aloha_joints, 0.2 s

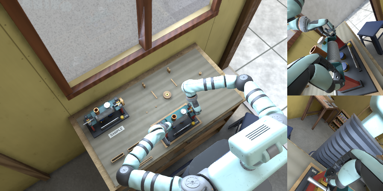R joints 65 36 -79 77 143 -111 -85, 383 -128 149, 0 0 -100, -99 15 0, 8, tips 12 24 104, 13 52 105, 5 37 56. L joints 57 53 -80 111 74 -42 15, 385 88 148, 0 2 -100, -36 93 2, 8, tips 13 -24 104, 13 -53 105, 6 -37 56. Torso joints 386. Base. Camera 50 435 1609, 37 -22 -90, -56 -83 -3
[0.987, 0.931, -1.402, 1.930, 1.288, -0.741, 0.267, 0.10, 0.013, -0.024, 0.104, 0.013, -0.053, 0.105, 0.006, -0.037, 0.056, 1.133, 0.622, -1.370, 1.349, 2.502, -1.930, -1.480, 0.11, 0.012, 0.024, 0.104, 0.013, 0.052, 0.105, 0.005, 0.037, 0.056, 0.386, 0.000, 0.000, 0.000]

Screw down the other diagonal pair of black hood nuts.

[1.065, 0.891, -1.437, 1.767, 1.884, -0.802, -0.533, 0.00, 0.013, -0.033, 0.102, 0.015, -0.041, 0.101, 0.006, -0.037, 0.054, 1.057, 0.727, -1.303, 1.437, 2.428, -1.667, -1.301, 0.00, 0.014, 0.035, 0.101, 0.015, 0.041, 0.102, 0.005, 0.037, 0.055, 0.386, 0.000, 0.000, 0.000]
